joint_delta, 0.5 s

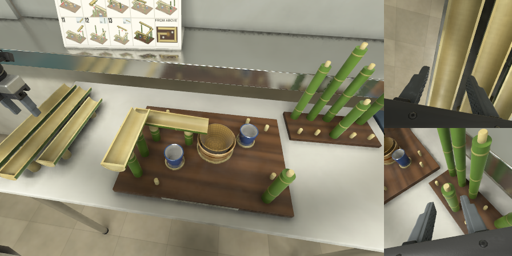R joints 91 65 -109 52 -30 74 -94, 519 -438 184, 29 66 -69, 91 -41 -1, 40. L joints 87 67 -108 55 -78 72 -14, 444 573 91, 0 0 -100, -1 -100 0, 58. Torso joints 446. Base. Head 8 52. Camera 115 10 512, 62 8 -78, 14 -99 0

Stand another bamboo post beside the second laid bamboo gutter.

R489493502501502485499500 B500500500 E500500
